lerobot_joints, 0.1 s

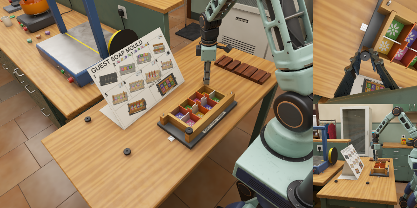R joints 16 31 -8 109 6 40 114, 457 -179 92, -1 0 -100, -62 78 0, 27. Torso joints 411. Base. Camera -33 522 774, 56 -44 -70, -69 -72 -10
{"j1.pos": 16.0, "j2.pos": 30.9, "j3.pos": -8.1, "j4.pos": 109.3, "j5.pos": 5.9, "j6.pos": 40.5, "j7.pos": 114.1, "grip.pos": 19, "t1.pos": 410.5, "forward.pos": 0.0, "left.pos": 0.0, "turn_left.pos": 0.0}

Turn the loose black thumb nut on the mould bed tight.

{"j1.pos": 20.7, "j2.pos": 30.7, "j3.pos": -2.3, "j4.pos": 109.7, "j5.pos": 1.2, "j6.pos": 39.7, "j7.pos": 92.5, "grip.pos": 28, "t1.pos": 410.5, "forward.pos": 0.0, "left.pos": -0.1, "turn_left.pos": 0.0}
